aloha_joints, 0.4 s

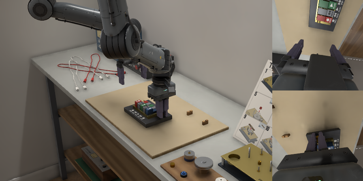R joints 0 9 -35 70 -17 -64 -39, 318 -101 51, 0 0 -100, -100 0 0, 12. L joints -5 11 -30 89 -35 -77 -24, 309 97 132, 0 0 -100, -100 0 0, 94. Torso joints 786. Base. Camera -456 -1271 807, 45 79 -42, 86 -51 -5
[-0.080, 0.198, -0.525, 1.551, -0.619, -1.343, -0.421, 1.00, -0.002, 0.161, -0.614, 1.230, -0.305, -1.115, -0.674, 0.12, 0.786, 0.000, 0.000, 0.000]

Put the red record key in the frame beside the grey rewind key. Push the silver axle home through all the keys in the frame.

[-0.078, 0.200, -0.524, 1.549, -0.618, -1.342, -0.421, 1.00, 0.006, 0.149, -0.630, 1.218, -0.293, -1.115, -0.671, 0.00, 0.786, 0.000, 0.000, 0.000]
